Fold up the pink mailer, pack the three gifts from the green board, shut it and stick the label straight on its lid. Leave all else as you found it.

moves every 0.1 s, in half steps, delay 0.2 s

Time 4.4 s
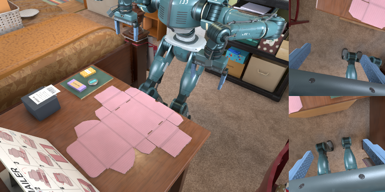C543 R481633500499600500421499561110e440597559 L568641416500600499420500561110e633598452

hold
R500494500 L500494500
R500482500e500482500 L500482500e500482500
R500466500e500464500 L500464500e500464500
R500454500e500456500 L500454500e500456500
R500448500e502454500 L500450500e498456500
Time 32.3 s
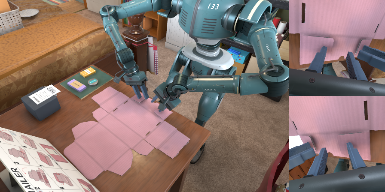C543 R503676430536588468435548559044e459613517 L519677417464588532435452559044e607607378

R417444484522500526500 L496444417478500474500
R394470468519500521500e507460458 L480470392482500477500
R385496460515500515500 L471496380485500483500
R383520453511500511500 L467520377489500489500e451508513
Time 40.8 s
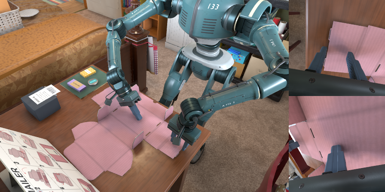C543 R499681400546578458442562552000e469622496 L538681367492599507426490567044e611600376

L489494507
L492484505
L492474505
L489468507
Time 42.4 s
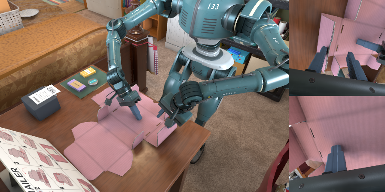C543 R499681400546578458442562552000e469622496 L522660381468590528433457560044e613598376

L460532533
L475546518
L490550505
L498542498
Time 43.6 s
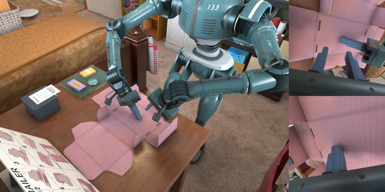C543 R498680401546579459441561553000e468622497 L511661391462586534436449557034e605601377

R416464574520500524532 L449518546509500511500e463526509
R414468576522500524500 L446524548511500511500e465528512
R414476578524500524500e481454537 L448532548511500513500
R414486576524500524500e486458533 L451538545509500513500
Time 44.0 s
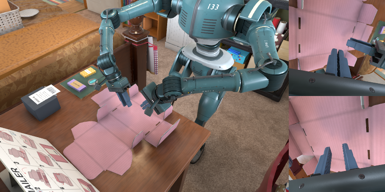C543 R483671414535588468435548559030e461611506 L502659399456581539440441554000e600603378

R414502574520498524500e488470531 L453546541509500513500
R416520576519498521500 L455550539511500511500
R423526569517500517500 L459544535509500511500
R438526556515500515500 L468538530507500509500
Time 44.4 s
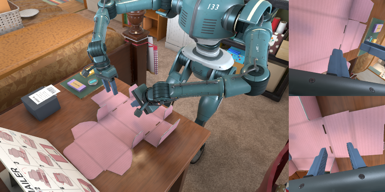C543 R464668431519597483428525565044e458603514 L491668409449573546446432549000e592612382

R466518532 L483522517504498506500
hold
L500500500500500500500
hold
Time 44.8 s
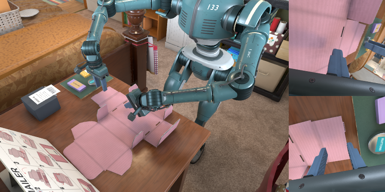C543 R452673442508599493426511566044e457603520 L484675415445567550450426545000e587621387

hold
R500514502 L492516505
R500528502 L485532509
R498534504 L487536509
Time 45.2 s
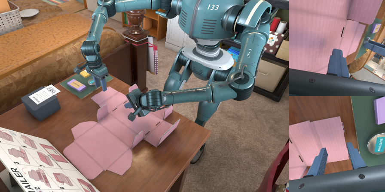C543 R451673443508599493426511566044e457603520 L484675415445567550450426545000e587621387

R498532504 L494528504
R502526500 L498522502
R504522496 L498526502
R505514492 L498526504
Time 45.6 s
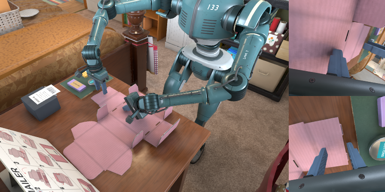C543 R451679444508599493426511567044e457606519 L481681417445567550450425545000e584625390

R507506490
R507504490
R507500490
R507488492e498484496 L498524504
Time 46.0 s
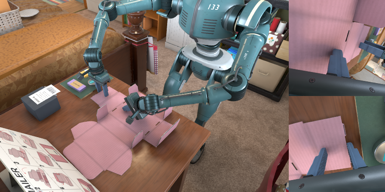C543 R452682443507600493426510567045e457607518 L481682417444566550451425544000e584626391

R507474492e498480502
R500484498
R496506502
R496520502
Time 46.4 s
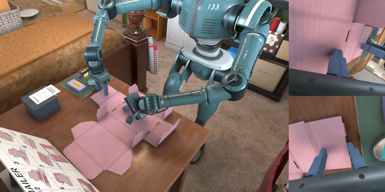C543 R452679443507600494426509567045e457605518 L481682417444566550451425544000e584625391

R498524498500500500500
R504516494
R507504490
R509494491
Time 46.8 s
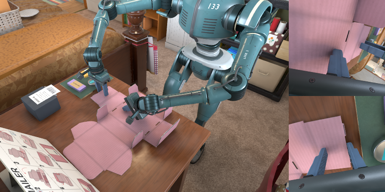C543 R452682443507599493426510566044e457606518 L481682417444566550451425544000e584625391

R509484491
R509474491
R511468489
R515460483
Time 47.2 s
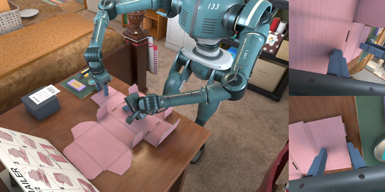C543 R452680443506600494426509567045e457606518 L481682417444566550451425544000e584625391

R520454477
R524456474496500496500
R528460472494498494500
R528464472493500491500
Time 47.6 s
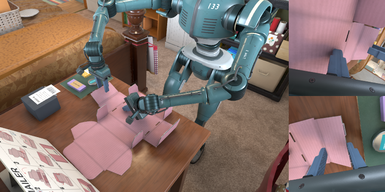C543 R454672441507600494426509567045e457602517 L481682417444566550451425544000e584625391

R528466470487500485500e500492500
R534476466476500472500e497502512
R537484463469500462500e498522526
R541482461470500466500
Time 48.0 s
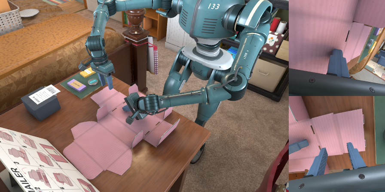C543 R462663434514598487427518565044e457600516 L481682417444566550451425544000e584625391

R543480457480502476500
R549494453489500487500
R550512451
R537532465
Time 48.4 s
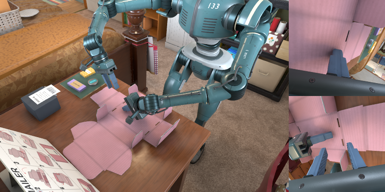C543 R471658426535588468434547559044e457605518 L481682417444566550451425544000e583625391

R522548479
R507548492e505516488
R498540498e502510496
R496524500
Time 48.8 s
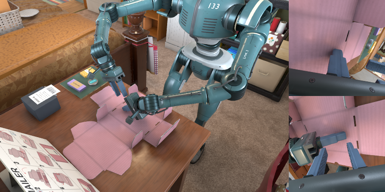C543 R480664418537587467435550558044e459609511 L481682417444566550451425544000e583625391

R496506502
R494474504
R492444505502500502500
R493434510505494508500
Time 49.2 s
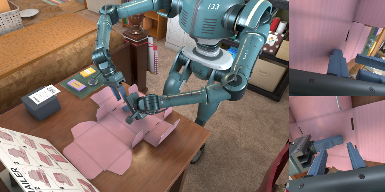C543 R479669418537587467435550557044e459610511 L481682417444566550451425544000e584625391

R499440514509482517540
R504460524508462527540
R506480534508442535540e501464486
R507492541505432536537e501466490
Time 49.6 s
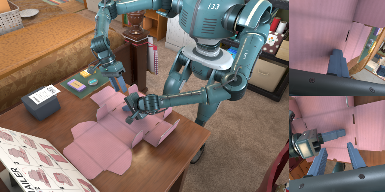C543 R479656421533590472428543555048e458603511 L481682417444566550451425544000e584625391

R509498539506428534500e500472494
R513506537504424528500e500486494
R518514531504422522500e503492492
R522522530505420516500e500500494
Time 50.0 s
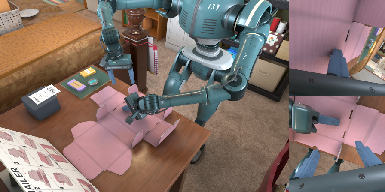C543 R481653428518597486404521520080e458596510 L481682417444566550451425544000e584625391

R524526528505418512500e502502494
R522532526505424508500e500504494
R520540524503434508500
R515556517502456506500
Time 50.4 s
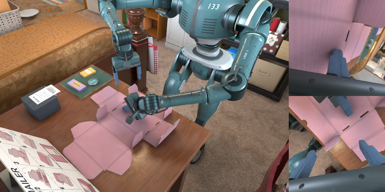C543 R486656436506600496408504461094e459595508 L481682417444566550451425544000e584625391

R507566509502478502500
R502544502502492500500
R500514500500498500500
R498502500
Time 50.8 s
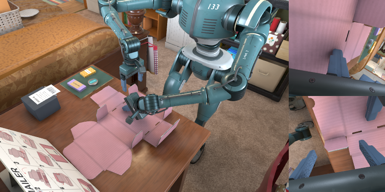C543 R490668440500600500433500426094e459600507 L481682417444566550451425544000e584625391

hold
hold
hold
R496504498
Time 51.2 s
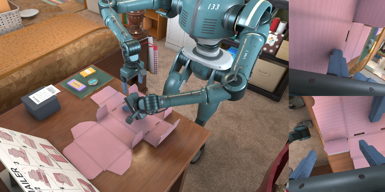C543 R491669441499600500433500425094e459600507 L481682417444566550451425544000e584625391

hold
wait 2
R488476499500508498500
R478452498500520496460
R464456501498542494460
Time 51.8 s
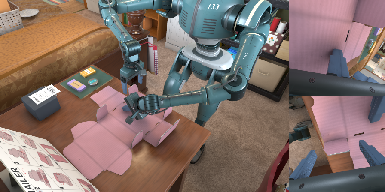C543 R490670440499600500433500426094e459601507 L481682417444566550451425544000e584625391

R452474503496562494460e489486535
R446488504497574492464e491492537
R442492504499578490500e491496535
R438502504501580492500
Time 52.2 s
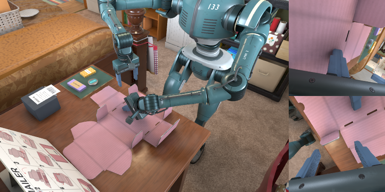C543 R483661441503600498414502449071e458597513 L481682417444566550451425544000e584626391

R438510504502580494500
R436518501504580494500
R436526501504578496500
R434534501506574496500
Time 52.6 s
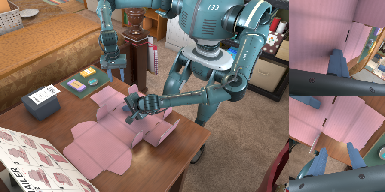C543 R470660442508600494401508508044e456597519 L481682417444566550451425544000e584626391

R437542506506564496500e502514500
R443552508504542498500e502516502
R455558509500518500500e502520502
R475540506500506500500e500512498
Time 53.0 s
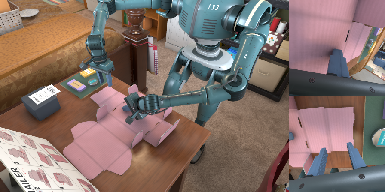C543 R458666443508599494417510555044e456601520 L481682417444566550451425544000e583625391

R490514501e500502500
hold
R498502500
R498504500
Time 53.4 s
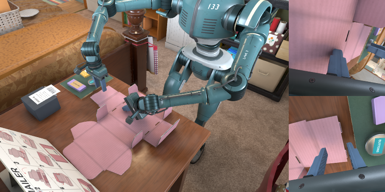C543 R450675444508599493426511567044e457603520 L481682417444566550451425544000e584625391

R498522498
R498540496
R500538494
R500526494
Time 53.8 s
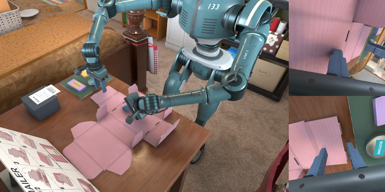C543 R450678444508599493426510566044e457604520 L481682417444566550451425544000e583625391

R502514496
R504506494
R509506491
R513504487
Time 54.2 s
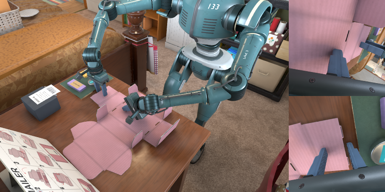C543 R450682443507599493426510567045e457607518 L481682417444566550451425544000e583625391

R511496491
R507484492
R507474492
R507470490
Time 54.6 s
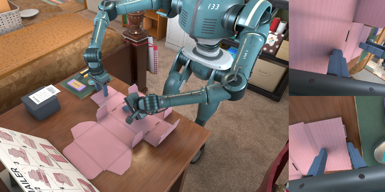C543 R452681442507600494426509567045e457607517 L481682417444566550451425544000e584625391

R511462487
R515454483
R522454477498500498500
R526460472496500496500e501478488
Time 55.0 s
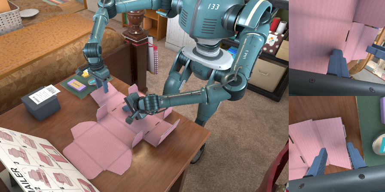C543 R453673441507600494426510567045e457604518 L481682417444566550451425544000e584625391

R530462468491498489500
R533466466485500485500
R537476463476500472500
R541484461469500462500
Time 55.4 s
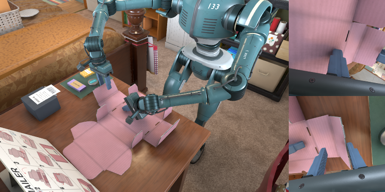C543 R459664436512599489426516566045e457600516 L481682417444566550451425544000e583625391

R543482461470500466500
R545480457478500476500
R549494453489500487500
R550512451e509506461
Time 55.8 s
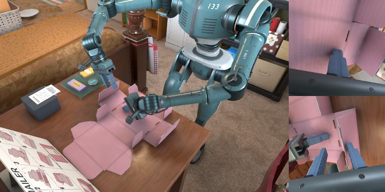C543 R468659428534589470433545559044e457604519 L481682417444566550451425544000e584625391

R539534463e509506463
R522546477e508516476
R507548492
R500542500
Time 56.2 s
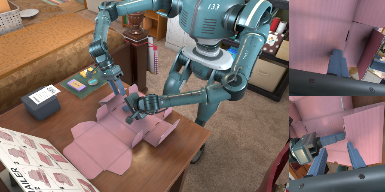C543 R478662419537587467435549558044e458606512 L481682417444566550451425544000e583625391

R498526500
R498506500500500498500
R494472502
R492446505500500500500
